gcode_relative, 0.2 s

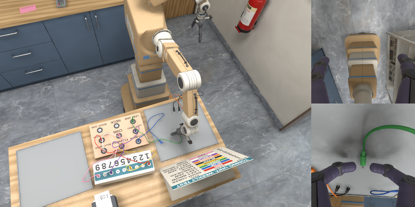R 30 -640 24, -5 32 -94, -99 -16 0, 22, tips 0 -20 131, 0 19 131. L 347 -19 188, 0 0 -100, 0 -100 0, 126, tips 0 75 146, 0 -74 147. Base. Camera -286 -1076 1310, 16 45 -88, 96 -27 3

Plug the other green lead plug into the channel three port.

T1 G91 G1 X-0.7 Y-0.5 Z-13.2 A0.0 B0.0 C0.0 S22.1
